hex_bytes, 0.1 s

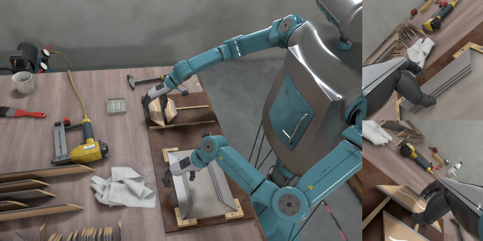R -46 923 1004, -5 100 -2, -99 -6 -16, 50, tips 15 14 124, 21 78 125, 4 79 125. L 68 920 628, 6 100 5, 97 -7 21, 68, tips 15 -5 125, 21 -88 125, 4 -88 125. Base. Camera 1784, 5 70 71, 100 -8 0

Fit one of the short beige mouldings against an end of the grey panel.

8AC7E178A7F38D682AA2480080080080080080080080080081B8067907ED8CA8144A2800800800800800800800800800800800800
